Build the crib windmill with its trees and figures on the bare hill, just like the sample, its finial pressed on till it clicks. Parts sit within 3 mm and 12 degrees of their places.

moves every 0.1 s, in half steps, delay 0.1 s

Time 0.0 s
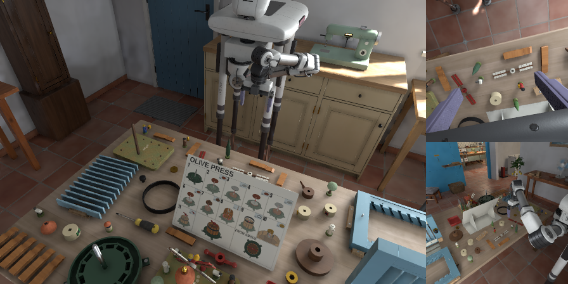C540 R550663509500600500590500456110e617634561

hold
R500494500
R500482500e500482500
R500464500e500464500
R500450500e500452500
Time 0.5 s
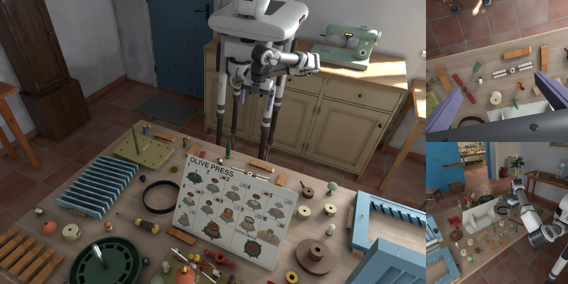C540 R550659508500600500590500456110e616631561

R500446500e498452500
R500452500e498456500
R500460500e500460500
R500460500e500460500
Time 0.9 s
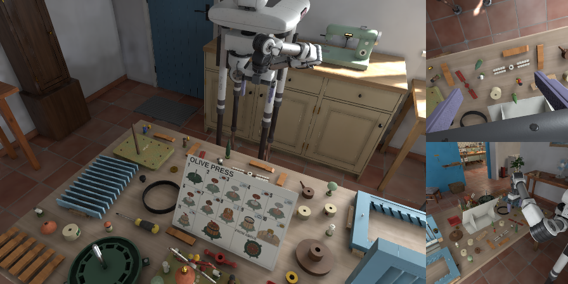C540 R550649508500600500590500456110e616622561

R500462500e500460500
R500472500e502464500
R500488500e504480500
hold
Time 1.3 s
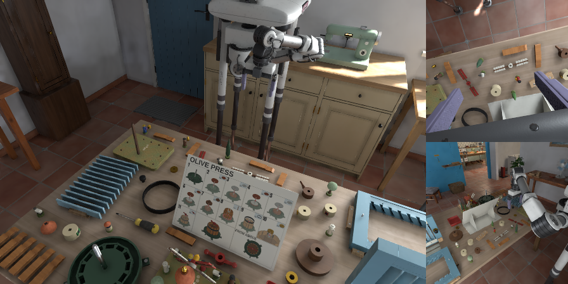C540 R550643509500600500590500456110e617615561

hold
hold
hold
R480498478492498505462
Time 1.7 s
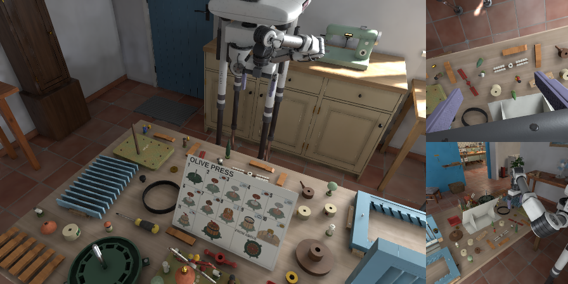C540 R550643508500600500590500456110e617615561

R458498452483496508500
R433500424473494512500e478496458
R417504405465492515500e472496450
R408512394461490517500e469502444
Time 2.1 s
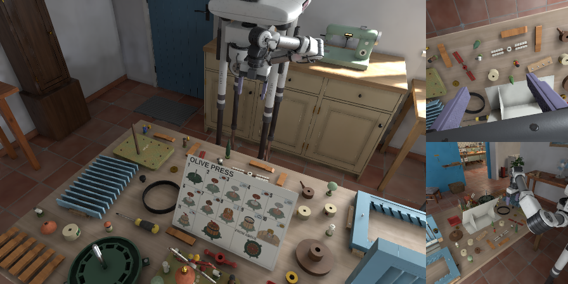C540 R538643495493598483592499460073e613614553

R406524392461490517500e469508442
R413544397461490517500
R419564405465492515500
R433588422469494513500
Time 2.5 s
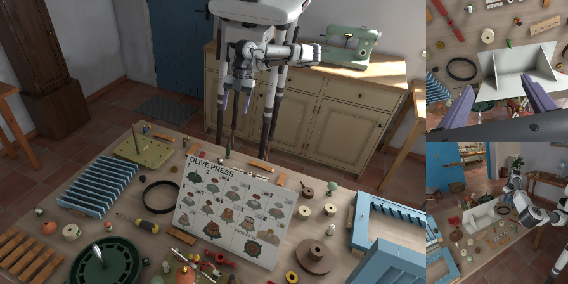C540 R520652474485590459594500466072e606617541

R444606437475494508500
R462622457482496506500
R475630472488498505500
R489636485
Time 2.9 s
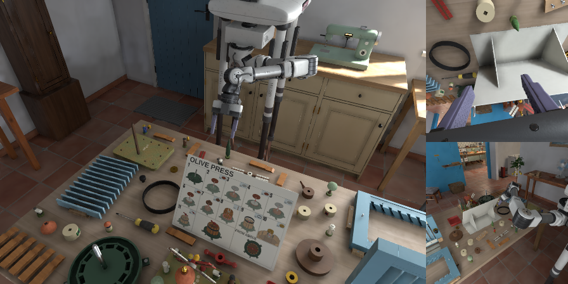C540 R511678464482582446595500468072e604627534

R495638494496500502500e502572482
R498638500e505578486
R500638502e499582486
R500634500
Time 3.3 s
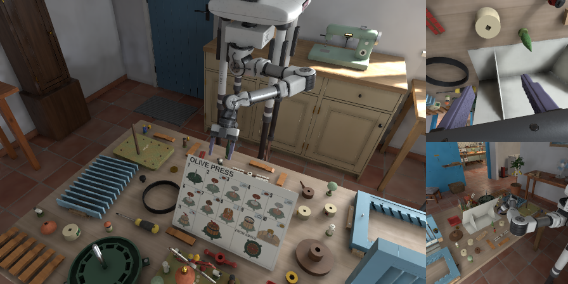C540 R511703463482582445595500468072e604642530

R500628500
R500604502
R500576502
R500538500e494534499
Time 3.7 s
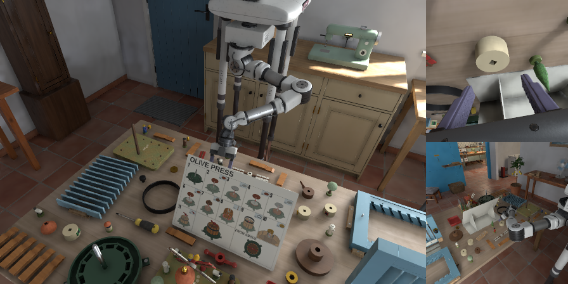C540 R511725464482582445595500468072e603655529

R500514500e498516500
hold
hold
hold
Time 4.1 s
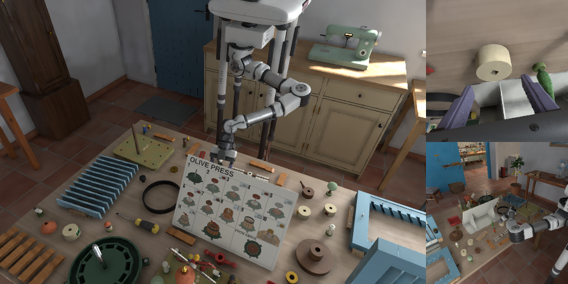C540 R511726464482582445595500468072e603657529

R500524500500496500500
R500548502
R500558502500496500500
R500546500
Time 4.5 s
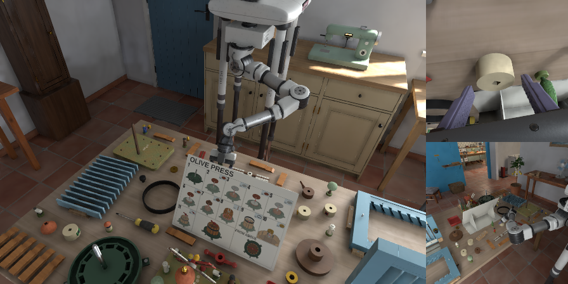C540 R511734464483582445595500470072e602662529

R500526500
hold
hold
R500500500502500500482
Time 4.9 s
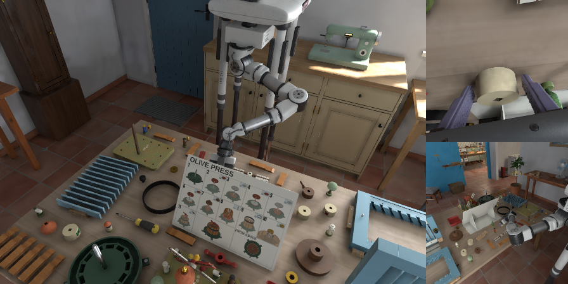C540 R511737464483582445596500470072e601664529

hold
R500500500500500500500
hold
hold
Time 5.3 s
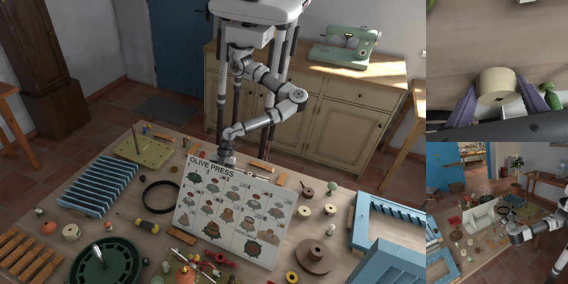C540 R511737464483582445596500471058e601664528

hold
R500500500500500500495
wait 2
R500470500
R500436500e508466501
R500398500
R498378502500498500500
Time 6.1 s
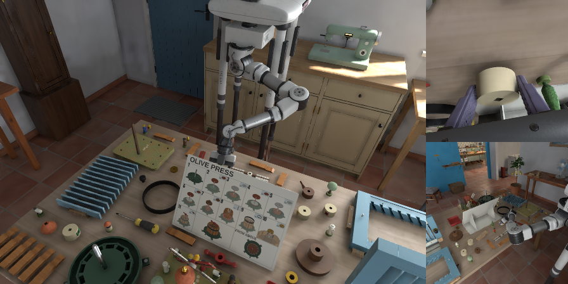C540 R511729464483582445596500471058e603657529

R490366505500488500500
R481368510500476500500
R465376515500458500500e444434457
R453386518500442500500e416442439
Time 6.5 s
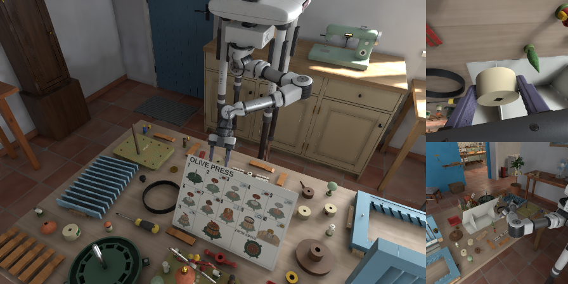C540 R509703465489582444598500482058e598641525

R444408523500430500500e387450428
R440430527500424498500e367450429
R437450532500422498500e356438442
R437462534500422498500e352430459
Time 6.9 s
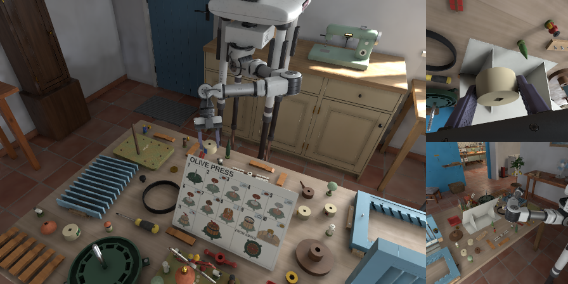C540 R497685470517582445595500530058e573630511

R437474534500422500500e355434475
R437482536500422500500e360444488
R435488536500422500500e369470493
R433492536500422500500e374480501
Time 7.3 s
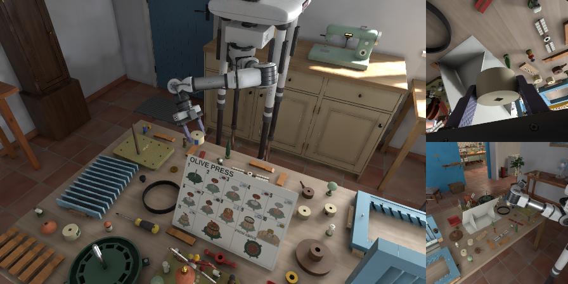C540 R485680477544582463565500576058e545619508

R433498538500422500500e382494504
R433498538500422500500e391494512
R431500538500424500500e403508513
R429498538500424500500e411510516
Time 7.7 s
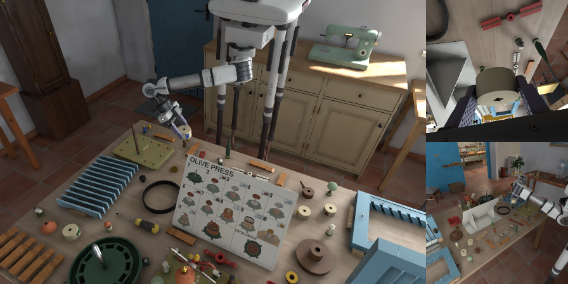C540 R469679485557582495509500600058e522619510

R427500539500422500500e415510519
R425498539500422500500e422506523
R423500539500422500500e430512522
R423500537500422500500e443520517
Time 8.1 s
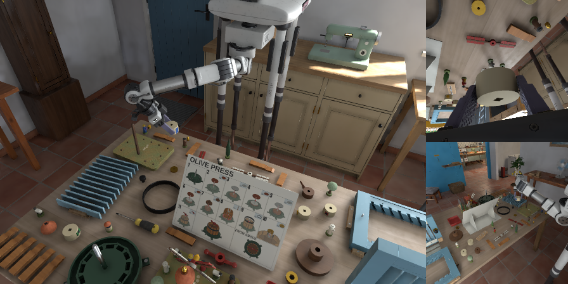C540 R456679492553582522462500593058e506621514

R423500535500422500500
R421500535500422500500
R419500535500422500500
R419498533500422500500
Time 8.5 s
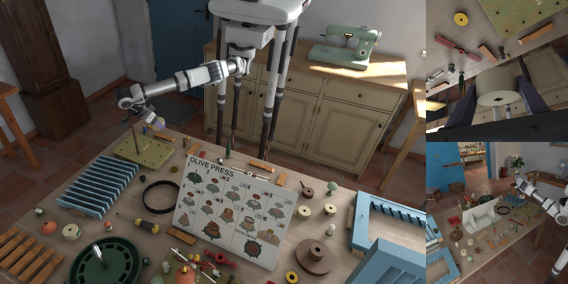C540 R438680501530582548415500553058e499626516

R418498531500422500500
R418498529500422500500
R418498529502424500500
R422498527500428500500
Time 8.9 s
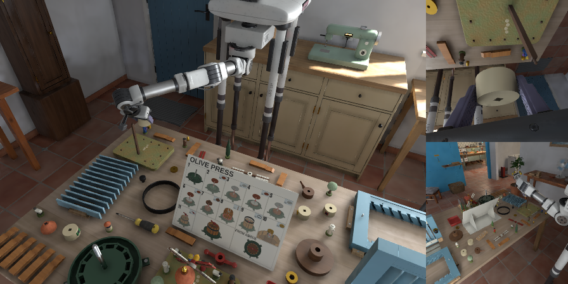C540 R423679506505582557400500508058e500626515

R437498520500440500500
R457498512500456500500
R476500506500476500500
hold
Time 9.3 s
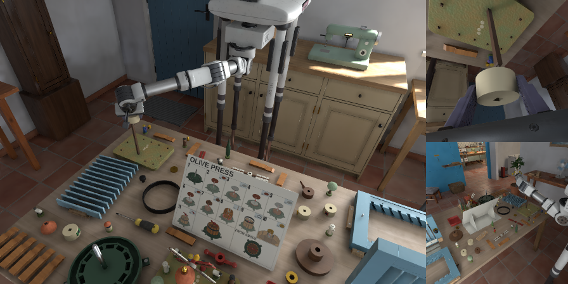C540 R411679510483582555404500471058e503624514

hold
hold
hold
R500512498
R499526494500500498500
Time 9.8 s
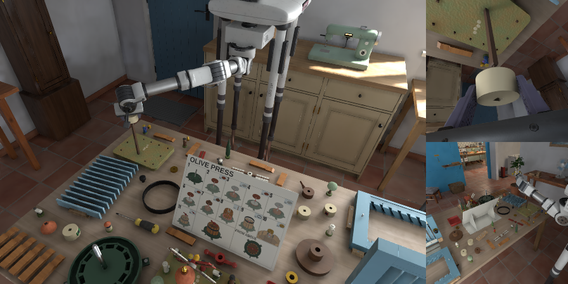C540 R411680510482582554405500469058e503624514

R499532494
R500528498
R500522500
R500520500
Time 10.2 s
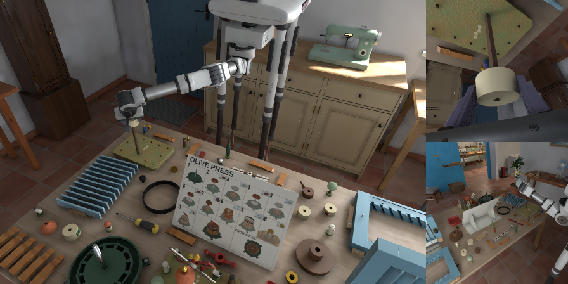C540 R411686509483582554405501469058e502627514

hold
R500506500
hold
hold
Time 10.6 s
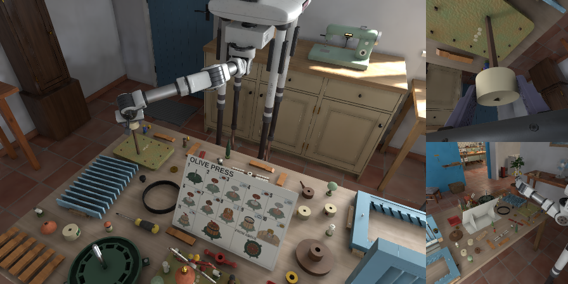C540 R411688509483582554405501469058e502628513

R500526500
R500556500
R500582498
R500588498
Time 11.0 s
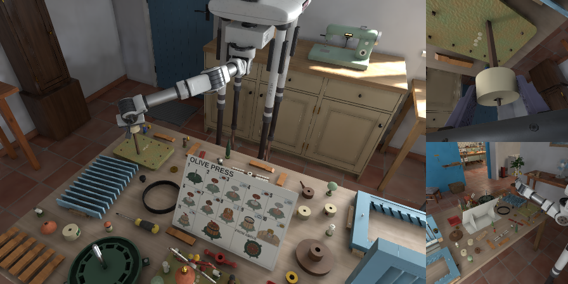C540 R411700509483582555405501470058e502633512

R500590498
R500592498
R500592498
R500590498
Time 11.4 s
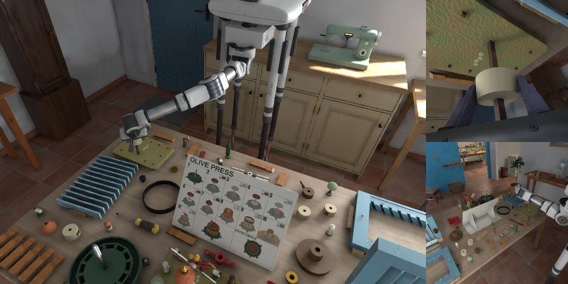C540 R411716509483582555405501470058e500644512

R500582498500502500500
R500572498
R500552498
R500534498
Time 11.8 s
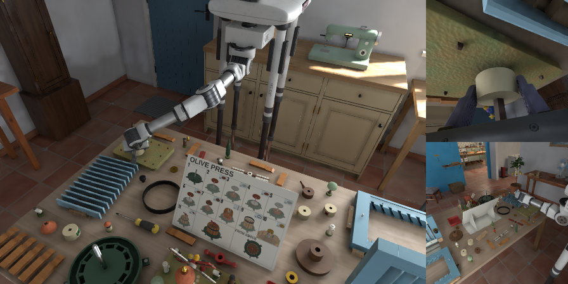C540 R411731509484582555404501471058e497653513

R500514498
hold
hold
R500504498498500500510
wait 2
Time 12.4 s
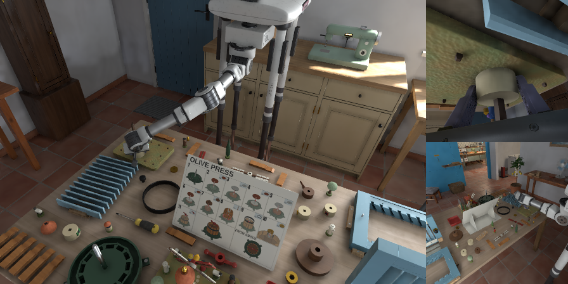C540 R411732509484582555404501471058e497654513

hold
hold
hold
hold
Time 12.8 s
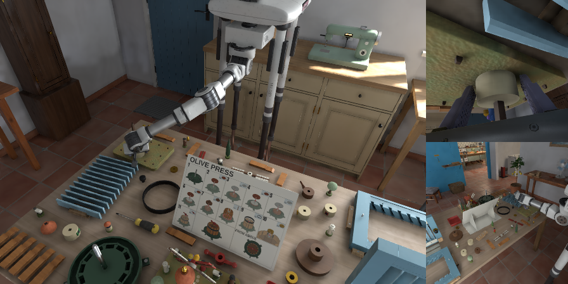C540 R411733509484582555404501471068e497654513

hold
R503478494
R505456486
R506442481
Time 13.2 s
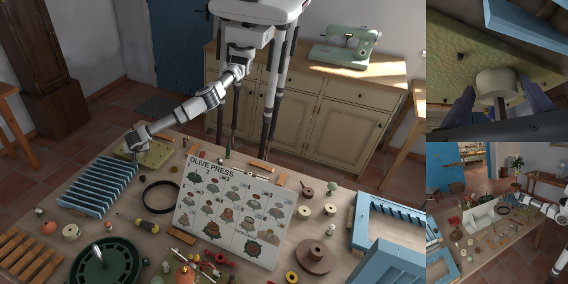C540 R411729507484582554404501470068e498652513

R506440481502500500500
R511432483
R519428484500498500467
R543444490496494498500e555434481
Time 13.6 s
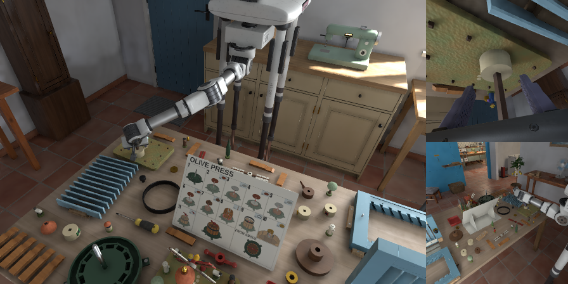C540 R413715504483582555405501470068e501644511

R572468492492488497500e588428474
R604488491488482495500
R624498489485480493500
R633502486485478491500
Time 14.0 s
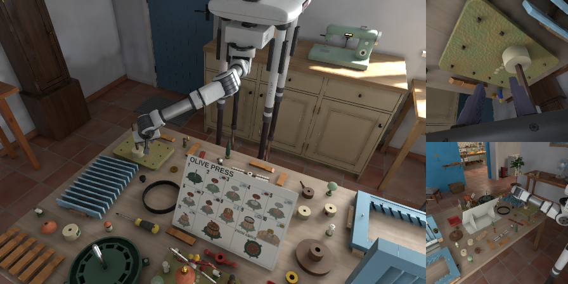C540 R432711502480587546409501459035e523629506

R633502484485478491500e627444503
R633502478485478491500e631472505
R632502472485478491500e635494508
R631502464485476489500e626494517
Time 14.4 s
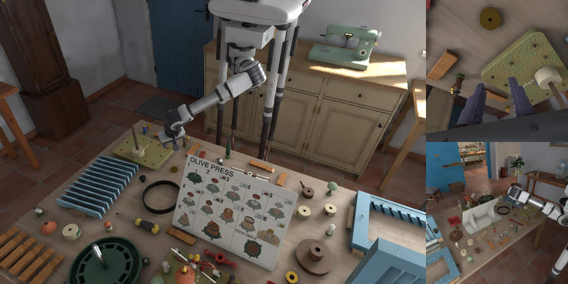C540 R459712498479592533416501445035e549622507

R629502459485476489500e613490526
R624502449487476487500e601502527
R621502439487476487500e589500530
R616502430487476487500e577510527
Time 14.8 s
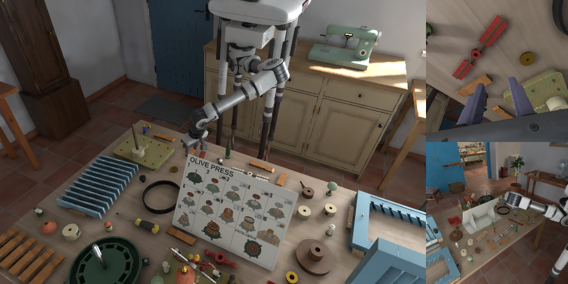C540 R485712488482596520427500431035e571621513

R611502420487476487500e560508525
R600502407489478487500e535506515
R593502397489478485500e513498507
R587502392489478485500
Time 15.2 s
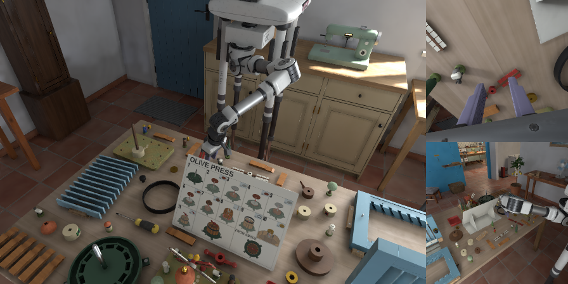C540 R506712470488599509439500420035e579622517

R585504392491478485500
R581506395491478487500
R574512403491480487500
R554524427493486491500
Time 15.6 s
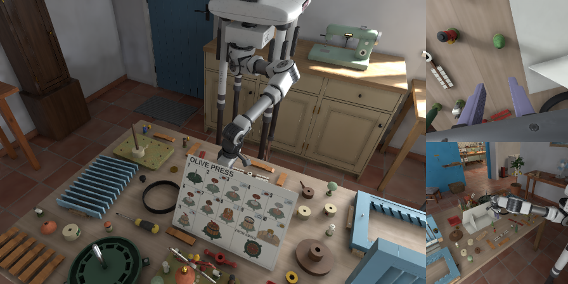C540 R523713449497600502452500412035e577625515

R532532455495492494500
R514526481
hold
hold
